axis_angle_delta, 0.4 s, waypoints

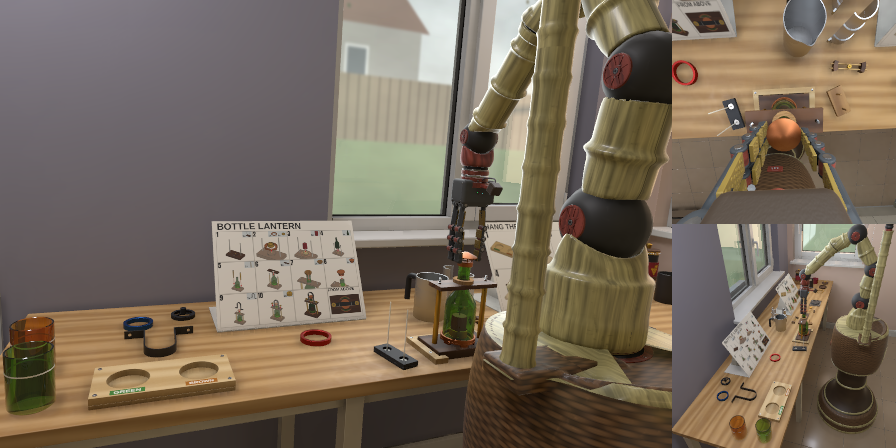R 434 -36 249, 1 0 -100, 4 -100 0, 51. Base. Camera -522 642 486, 93 -33 -16, -32 -94 6

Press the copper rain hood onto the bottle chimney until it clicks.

position: -0.1 0.0 -0.9; rotation: -0.27 0.96 0.02 0.2; gripper: 4.1
base: 0.0 0.0 0.0
